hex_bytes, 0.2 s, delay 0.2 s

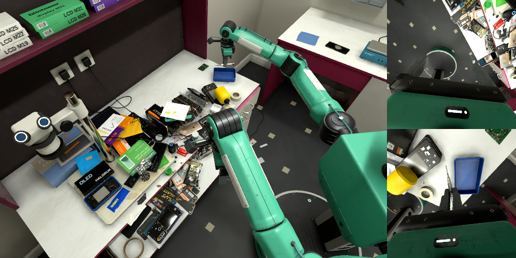R 158 852 1102, 0 100 -1, -4 1 100, 7. L 64 665 351, 0 100 0, -9 0 100, 110. Camera 1089, -2 80 60, 100 3 0

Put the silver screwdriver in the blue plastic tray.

7D4954979803803880FF2800800800800800800000
